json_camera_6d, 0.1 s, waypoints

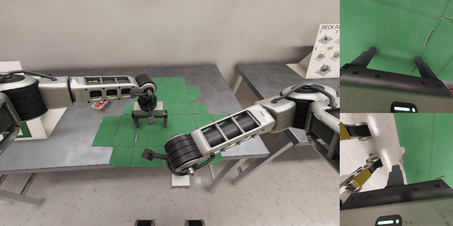R 25 196 441, 0 56 83, -1 -83 56, 0. L -81 52 583, 0 67 74, -100 1 -1, 110. Base. Head 0 48. Camera 483, 0 -67 -74
{"right": {"position": [0.025, 0.196, 0.441], "rotation": [-1.000, 0.009, -0.006, -0.011, -0.831, 0.557], "gripper": 0.000}, "left": {"position": [-0.081, 0.052, 0.583], "rotation": [0.018, 0.743, -0.669, -1.000, 0.013, -0.013], "gripper": 0.110}, "base": [0.000, 0.000, 0.000], "head": [-0.001, 0.839]}

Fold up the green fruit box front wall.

{"right": {"position": [0.026, 0.202, 0.455], "rotation": [-1.000, 0.009, -0.006, -0.011, -0.829, 0.559], "gripper": 0.000}, "left": {"position": [-0.081, 0.066, 0.592], "rotation": [0.018, 0.742, -0.670, -1.000, 0.007, -0.019], "gripper": 0.110}, "base": [-0.001, 0.000, 0.001], "head": [-0.001, 0.834]}
